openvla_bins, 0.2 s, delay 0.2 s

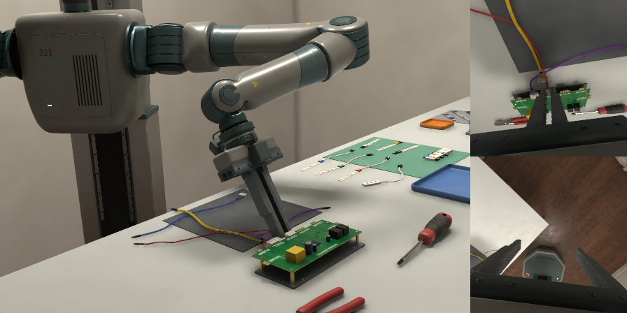R -458 -66 916, 4 96 29, -99 -1 16, 128. L 82 132 1060, 41 91 -9, 70 -25 67, 9. Camera 473, -4 -96 -29

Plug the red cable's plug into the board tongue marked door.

128 128 128 128 128 128 255 130 129 125 128 128 128 1
